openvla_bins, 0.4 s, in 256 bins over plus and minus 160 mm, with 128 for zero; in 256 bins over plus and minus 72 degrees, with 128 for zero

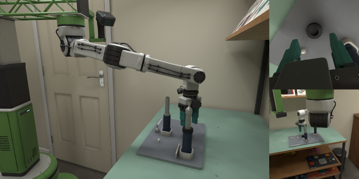R 252 151 811, 2 98 20, -89 11 -44, 58. Base. Camera 415, -1 -97 -22

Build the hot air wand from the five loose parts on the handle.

128 139 131 130 133 131 157 128 128 128
